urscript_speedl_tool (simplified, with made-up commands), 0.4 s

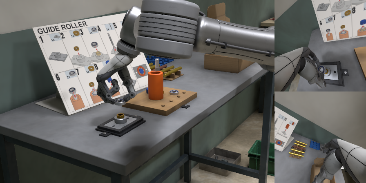R 284 120 1503, 0 100 0, -57 0 82, 104, tips 9 -10 133, 25 112 135, 7 113 135, -11 113 131. L -63 371 1044, 21 98 -1, 97 -21 -8, 13, tips 16 -30 122, 18 -71 123, 7 -48 67, -11 -47 60. Camera 446, -1 31 95, 100 4 0

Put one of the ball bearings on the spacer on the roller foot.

right: speedl(in_tool([0.000, 0.000, 0.000, 0.00, 0.00, 0.00]), a=5)
right: rq_move(0)
right: set_thumb([0.000, 0.000, 0.000])
right: set_index([0.000, 0.000, 0.000])
right: set_middle([0.000, 0.000, 0.000])
right: set_ring([0.000, 0.000, 0.000])
left: speedl(in_tool([-0.001, -0.017, 0.053, 0.00, 0.00, 0.00]), a=5)
left: rq_move(255)
left: set_thumb([0.000, 0.000, 0.000])
left: set_index([0.000, 0.000, 0.000])
left: set_middle([0.000, 0.000, 0.000])
left: set_ring([0.000, 0.000, 0.000])
